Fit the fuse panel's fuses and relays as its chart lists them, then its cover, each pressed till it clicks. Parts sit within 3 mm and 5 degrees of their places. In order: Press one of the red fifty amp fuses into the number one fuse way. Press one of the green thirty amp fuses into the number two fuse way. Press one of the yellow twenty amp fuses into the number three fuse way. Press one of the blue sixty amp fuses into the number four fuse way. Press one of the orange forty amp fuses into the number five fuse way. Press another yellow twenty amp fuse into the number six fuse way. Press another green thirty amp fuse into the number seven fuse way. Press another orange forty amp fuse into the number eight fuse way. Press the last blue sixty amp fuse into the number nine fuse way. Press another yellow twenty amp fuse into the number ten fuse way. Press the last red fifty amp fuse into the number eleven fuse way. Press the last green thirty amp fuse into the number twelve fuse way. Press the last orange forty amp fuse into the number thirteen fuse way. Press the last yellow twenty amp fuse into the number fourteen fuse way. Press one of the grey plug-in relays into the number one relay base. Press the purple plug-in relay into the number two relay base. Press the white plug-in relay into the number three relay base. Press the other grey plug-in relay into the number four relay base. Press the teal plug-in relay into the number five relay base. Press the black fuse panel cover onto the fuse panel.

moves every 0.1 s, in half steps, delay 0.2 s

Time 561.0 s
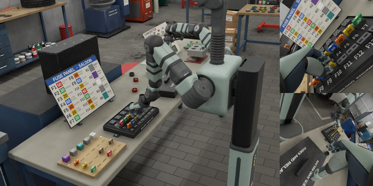C527 R537683736500600500461500408081t513490603i518589604m503590605r489590602e586627699 L482720614493600506588509453005t513471604i520453606m506453606r492464548e512607583

L466466426500500498500t500507500i500491500m500492500r500501504
L454484407498500496500t500506501
L452498401498502496500r500501505
L452502399498502496500r500501504
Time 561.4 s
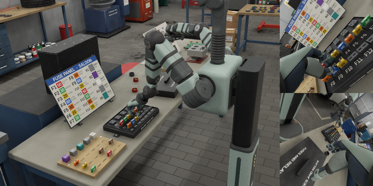C527 R538683736500600500460500408081t513490603i518589604m503590605r489590602e586627699 L479711606493600505588508453012t513473603i520449605m506449605r492465548e510600571

L454502399498502498500r500501503
L456500400496502498500r500500502
L456502400
L452502399498502498500r500500501
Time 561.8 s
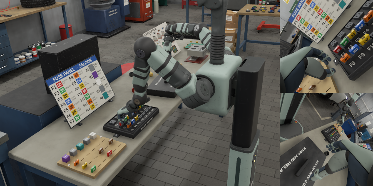C527 R537683736500600500461500408081t513490603i518589604m503590605r489590602e586627699 L468711585496600504588505453020t513477604i520444605m506445605r492466554e501600544

L452502399498502496500
L452502401496502496500
L456508404496502496500
L468536428
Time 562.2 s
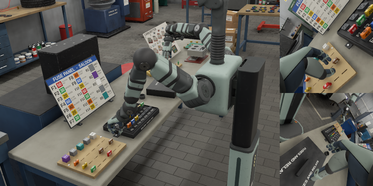C527 R537683736500600500461500408081t513490603i518589604m503590605r489590602e586627699 L458712563498600502587502452020t513477604i520444605m506445605r492466555e501603521

L481562457e468558470
L491564481
L498550494
L502526500
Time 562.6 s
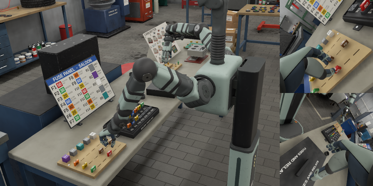C527 R537683736500600500460500408081t513490603i518589604m503590605r489590602e586627699 L451720548500600500587500451020t513477604i520444605m506445605r492466555e499611511

L504506500
hold
hold
L502502498t500499500i500501500m500501500
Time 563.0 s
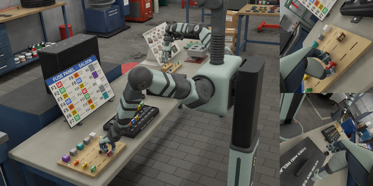C527 R537683736500600500461500408081t513490603i518589604m503590605r489590602e586627699 L450727547500600500587500451020t513477604i520444605m506445605r492466555e496616510

L502504498t500496500i500504500m500504500
hold
Lt500496500i500505500m500505500
Lt500497500i500505500m500505500
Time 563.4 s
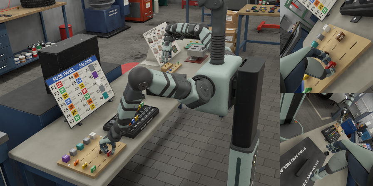C527 R537683736500600500460500408081t513490603i518589604m503590605r489590602e586627699 L450727547500600500587500451018t513476604i520445605m506446605r492466555e495617510

Lt500497500i500505500m500505500
L502496500t500497500i500505500m500505500
L502492498t500497500i500505500m499505500
L502474498t500501500i499505500m499500500
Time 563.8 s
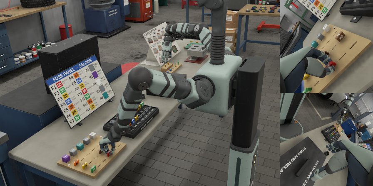C527 R537683736500600500461500408081t513490603i518589604m503590605r489590602e586627699 L450727547500600500587500451007t513472604i520451605m506452605r492466555e495617510

L502450500t500496499i499502499m499502499
L506424506t501489497i498504498m500504498r500500498
L511410517t502483494i498505497m500508496
L527430546t502483494i498507497r500500497
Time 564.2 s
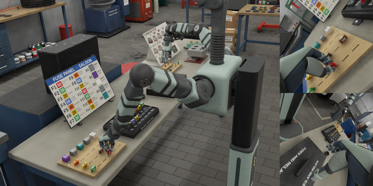C527 R537683736500600500461500408081t513490603i518589604m503590605r489590602e586627699 L450722547500600500587500451005t513473605i520455606m505454605r492466555e498612511

L541462578500498502500i498509497m499509496
L548484595r500500498
L548496599502498502500t501484494r500500498
L550498599r500500498
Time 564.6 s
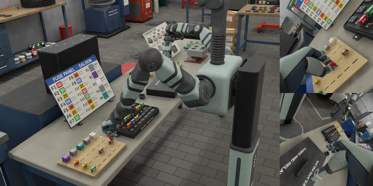C527 R537683736500600500460500408081t513490603i518589604m503590605r489590602e586627699 L455707557499600500587501451003t513470604i519454605m506455605r492466553e506600518

L552498597502500502500e498488600
L552496597502500502500r500500498e509490610
L550496597502498502500e521492619
L550498599502498502500e533496620
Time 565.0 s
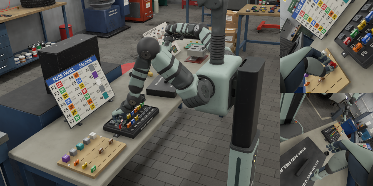C527 R537683736500600500461500408081t513490603i518589604m503590605r489590602e586627699 L466707578498600501588502452002t513470604i519455606m505455605r492466550e505596538

L550498599502498502500t501484494r500499498
L550498597502498502500
L548500595
L545512587502500502500e528526574
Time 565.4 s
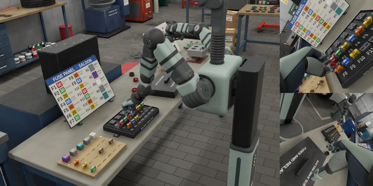C527 R537683736500600500461500408081t513490603i518589604m503590605r489590602e586627699 L476706600496600502588504453002t513470604i519455606m505455605r492466549e513594563

L538526574504498502500i499508496r500499499e504538560
L523540545e479546543
L509546515e466548528
L502530500e473532514
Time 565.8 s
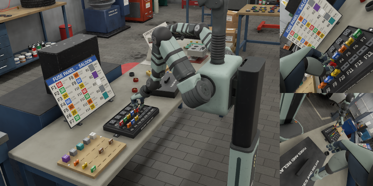C527 R537683736500600500460500408081t513490603i518589604m503590605r489590602e586627699 L486709620495600503588506454002t513470604i519455606m505455605r492465547e520599580

Le488512505
hold
hold
hold
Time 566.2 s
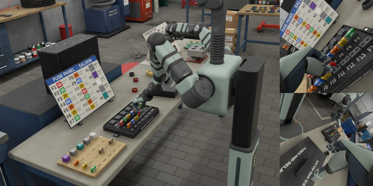C527 R537683736500600500461500408081t513490603i518589604m503590605r489590602e586626699 L487715623495600504589506454002t513470604i520455605m505455605r492464547e515605584

hold
L498500496
L498500494
hold
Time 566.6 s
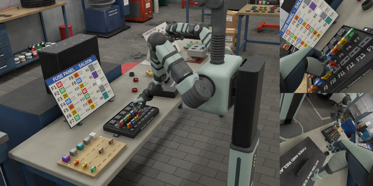C527 R537683736500600500460500408081t513490603i518589604m503590605r489590602e586627699 L487715623495600504589506454002t513470604i520455605m505455605r492464547e515605584

Lt500484494
hold
hold
L500502500494504504500e500508506
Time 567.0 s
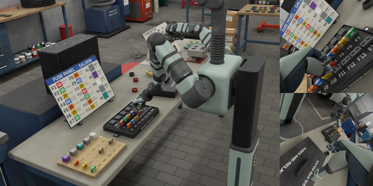C527 R537683736500600500461500408081t513490603i518589604m503590605r489590602e586627699 L487715622495600504589506454002t513470604i520455605m505455605r492464547e515605584

L500502500490506507500e501512510
L502504500e492514506
L502508498498500502500e484516503
L500514498500500502500e486518505
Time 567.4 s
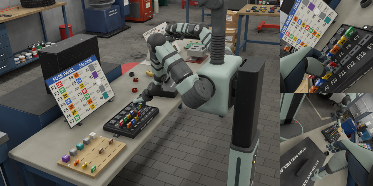C527 R537683736500600500461500408081t513490603i518589604m503590605r489590602e586627699 L487716622492600500587507452002t512470604i520455605m505455606r492464547e515606585

L500514498
L502510496
hold
hold
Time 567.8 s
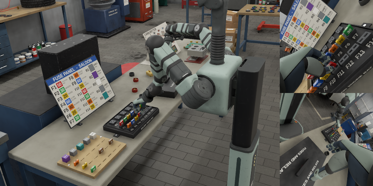C527 R537683736500600500461500408081t513490603i518589604m503590605r489590602e586627699 L487718623491600499587507451002t512470604i520455605m505455605r492464547e513609585

hold
L500512496t503472486i497513494m499514491r500500501e488514503
L502520496t506459472i495521488m498522484e478522503
L502524496t508456466i494524486m498524482e476526503
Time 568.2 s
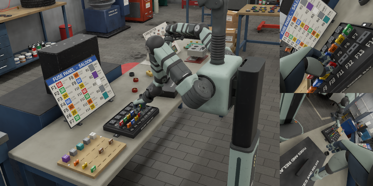C527 R537683736500600500460500408081t513490603i518589604m503590605r489590602e586627699 L487719622491600499587508451002t512470604i520455605m505455605r492464547e513609586

L500522496e480526503
L500518496t509456466i494524485m498523483
L500520496t509457466
hold
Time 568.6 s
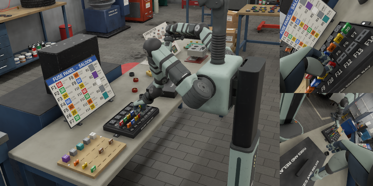C527 R538683736500600500461500408081t513490603i518589604m503590605r489590602e586627699 L487720622490600500587508451000t512468603i520455605m505455605r492464547e509612585

hold
L500508496t504474487i497513494m499513493
L500500496t500500501i500500501m500501500
L500498496t500501500i500499500m500499500
L502494496
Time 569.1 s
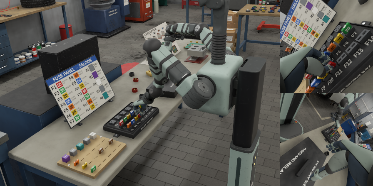C527 R538683736500600500461500408081t513490603i518589604m503590605r489590602e585627699 L487720622491600500587508451001t512469603i520455605m505455605r492464547e509612585

L502476494t500499499i500499499
L497456488t500499499i500499499m500499499
L484454461t500502499i500495499m500495499
L468464432500500498500t500506500i500491500m500491500r500501504
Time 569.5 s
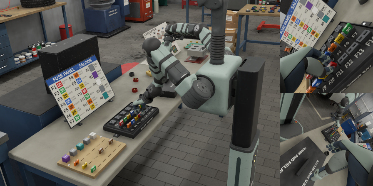C527 R537683736500600500461500408081t513490603i518589604m503590605r489590602e586627699 L486718622491600499587507451006t512472604i520453605m505453605r492464547e509610583

L457482412i500492501
L454496405500500496500r500501505
L454502405t500501501r500501504
L454500405r500501504
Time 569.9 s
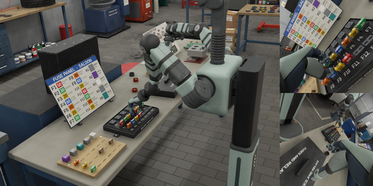C527 R537683736500600500460500408081t513490603i518589604m503590605r489590602e586627699 L480711610492600499587507451017t512476604i520446605m505446605r492465550e505603568

L454500405502500498500e466516366
L454500405e478524359
L452502403500500498500
L452502405
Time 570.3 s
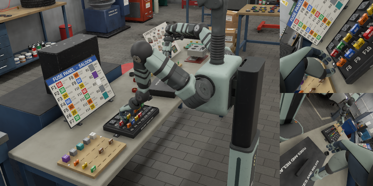C527 R537683736500600500461500408081t513490603i518589604m503590605r489590602e586627699 L470711590494600500587505452020t512477605i520445605m505445605r492466555e497604542

L452500405500502498500
L454500405
L456502404500500498500
L454502405500500498500
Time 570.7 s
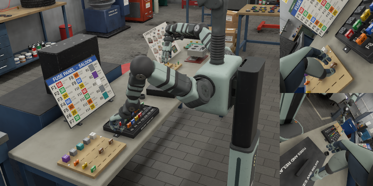C527 R537683736500600500461500408081t513490603i518589604m503590605r489590602e586627699 L460712569496600500587504451020t512477605i520445605m505445605r492466555e499609514

L454502407500500498500e522502471
L454502407500500498500e510484505
L454500407498500498500e497480524
L454500405498500498500e488488529
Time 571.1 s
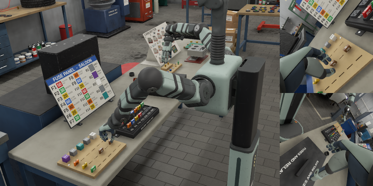C527 R537683736500600500460500408081t513490603i518589604m503590605r489590602e586627699 L450713549498600501587502451020t512477605i520445605m505445605r492466555e505613500

L454502405500500498500e479500523
L457508410e478520505
L470536436500500498500e475544485
L486564463e473560480
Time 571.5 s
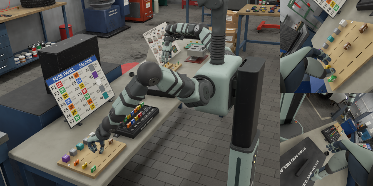C527 R537683736500600500460500408081t513490603i518589604m503590605r489590602e586627699 L439713528499600500587501451020t512477605i520445605m505445605r492466555e504610504

L495564484e475556485
L498548496e482540493
L502524502e488522499
hold
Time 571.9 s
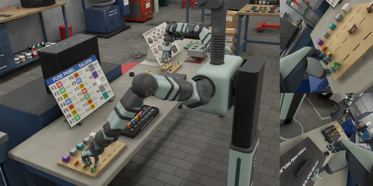C527 R537683736500600500461500408081t513490603i518589604m503590605r489590602e586627699 L434724518501600500587499451020t512477605i520445605m505445605r492466555e499621501

hold
hold
hold
hold
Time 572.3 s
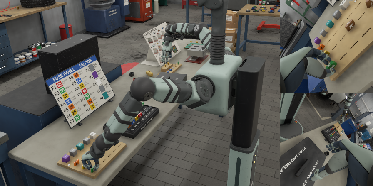C527 R537683736500600500461500408081t513490603i518589604m503590605r489590602e586627699 L434727519500600500587500451020t512477605i520445605m505445605r492466555e498623501

hold
L504498502
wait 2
L502498500
hold
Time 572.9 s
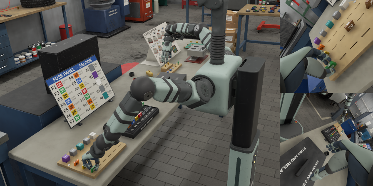C527 R537683736500600500461500408081t513490603i518589604m503590605r489590602e586627699 L435727519500600500587500451020t512477605i520445605m505445605r492466555e498623501

Lt500496500i500503500m500502500
L502500500t500495500i500505500m500504500
L502502500t500495500i500505500m500504500
Lt500495500i500505500m500504500
Lt500495500i500505500m500504500
Lt500495500i500505500m500504500
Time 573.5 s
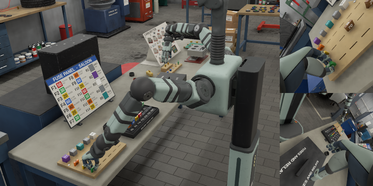C527 R537683736500600500461500408081t513490603i518589604m503590605r489590602e586627699 L435727519500600500587500451011t513472605i520449605m505448605r492466555e497623501

L502498500i500506500m500505500
L502496500t500500499i500500499m500505500
L502486500t501494498i499503498m500501499
L502466498t501486496i498505498m500503498r500500498
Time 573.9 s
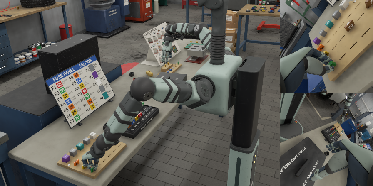C527 R537683736500600500461500408081t513490603i518589604m503590605r489590602e586627699 L435727519500600500587500451005t512470605i521453606m505452606r492466555e497623501

L502442502t502480493i498508497m499505496
L506418506i498509497m499507496r500500497
L515416523i498511496m499508496e524432539
L531438554r500500498e517438551
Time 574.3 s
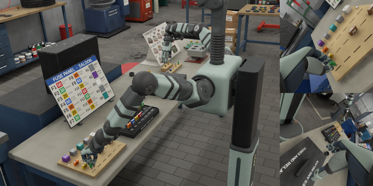C527 R537683736500600500461500408081t513490603i518589604m503590605r489590602e586627699 L435719520500600500587500451003t512468605i520453606m505452605r492466554e500618502

L543466580502500502500r500500498e513452547
L548486591r500500498e508464542
L550496593e503472544
L550498591500498502500t503482493i497509496r500500498e501478548
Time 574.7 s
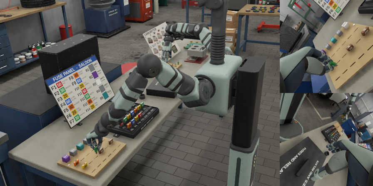C527 R537683736500600500460500408081t513490603i518589604m503590605r489590602e586627699 L441707532499600501587501451002t512468605i521454606m505452605r492466551e505605511

L550498593e499480552
L552498593
L552498593i498510496r500499498
L550498593502500502500
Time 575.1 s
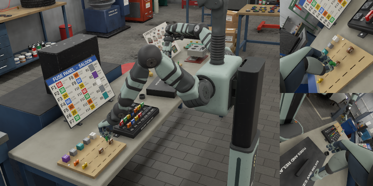C527 R537683736500600500461500408081t513490603i518589604m503590605r489590602e586627699 L452707553498600501588502452002t512468605i520453606m505452605r492466549e506599521

L550498593
L552498593
L552498593500500502500r500499500
L550498593e522496601
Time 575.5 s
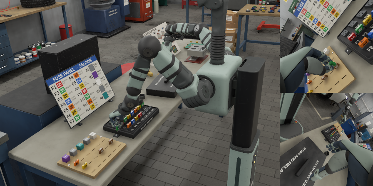C527 R537683736500600500461500408081t513490603i518589604m503590605r489590602e586627699 L462706574497600501588503452002t512468605i520454606m505452605r492465547e506595537

L550498593502498502500e530500596
L550498591
L549498589
L550498591502500502500
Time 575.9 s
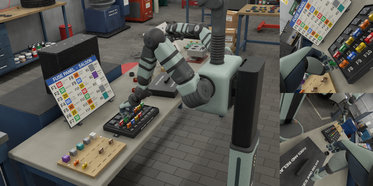C527 R537683736500600500460500408081t513490603i518589604m503590605r489590602e586627699 L473706595496600502588504452002t512468605i520454606m505452605r492464547e512594559

L550498591e534514564
L550498591e506520540
L545506587502498502500e486532533
L541520578e472546538
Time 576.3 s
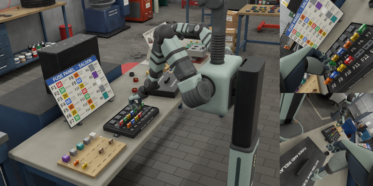C527 R537683736500600500460500408081t513490603i518589604m503590605r489590602e586627699 L484706615495600502588506452002t512468605i520454606m505452605r492464547e522595577

L532532558e462554538
L516542529e460554528
L504540506e467546518
L502520498e480524507
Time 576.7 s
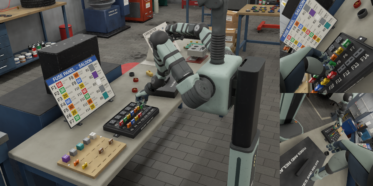C527 R537683736500600500461500408081t513490603i518589604m503590605r489590602e586627699 L492711630494600502588506453002t512468605i520454606m505452605r492464547e518604584

hold
L502498496
hold
hold
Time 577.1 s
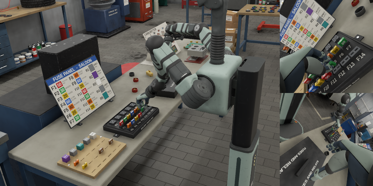C527 R537683736500600500461500408081t513490603i518589604m503590605r489590602e586626699 L492715631494600503588507453002t512468605i520454606m505452605r492464547e513609586

hold
L498500494
hold
hold
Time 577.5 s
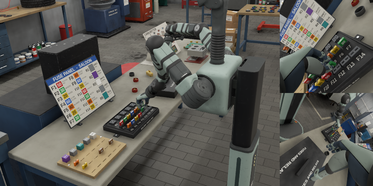C527 R537683736500600500460500408081t513490603i518589604m503590605r489590602e586627699 L492715631494600503588507453002t512468605i520454606m505452605r492464547e513609586

hold
L502502498498494498500
L502504498498490496500
L502508498498494496500
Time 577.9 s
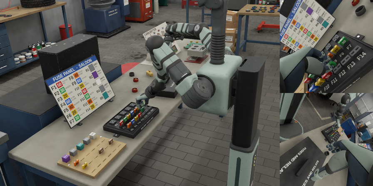C527 R537683736500600500461500408081t513490603i518589604m503590605r489590602e586627699 L491715630494600502588506454002t512468605i520454606m505452605r492464547e513609586

L500510496
L500512496
L502514498
L502510498
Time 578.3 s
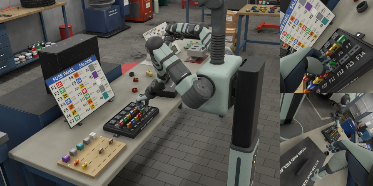C527 R537683736500600500460500408081t513490603i518589604m503590605r489590602e586627699 L492717630496600500590504457002t512468605i520454606m505452605r492464547e513611587

hold
hold
hold
L502512496t504477490i497513495m500510495
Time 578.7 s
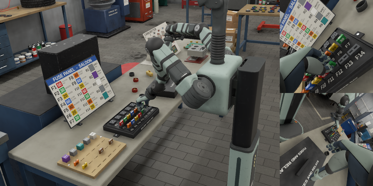C527 R537683736500600500460500408081t513490603i518589604m503590605r489590602e586627699 L492719630496600501590504457002t512468605i520454605m505452605r492464547e513612588

L502522496t506464478i495520490m499518490e482526505
L502526496t509455463i493526484m498523484e476532503
L502528494t509454463m498523485e480530505
L500522494e486522505
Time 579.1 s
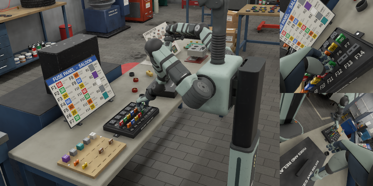C527 R538683736500600500460500408081t513490603i518589604m503590605r489590602e586627699 L492720630495600501590505457001t512467604i520454606m506453604r492464547e511613588

hold
hold
L502508494t507463476i495520490m499518490
L502498494t502485494i498507497m500507497
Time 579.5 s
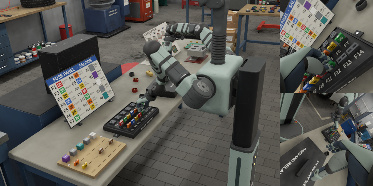C527 R538683736500600500460500408081t513490603i518589604m503590605r489590602e585627699 L492721630495600501590505457000t511467604i520454605m505453604r492464547e509616588

L500498496t500501500i500500499m500501500
L502492494i500499500m500500499
L502472492t500500499m500499500
L495452488i500499500m500499499
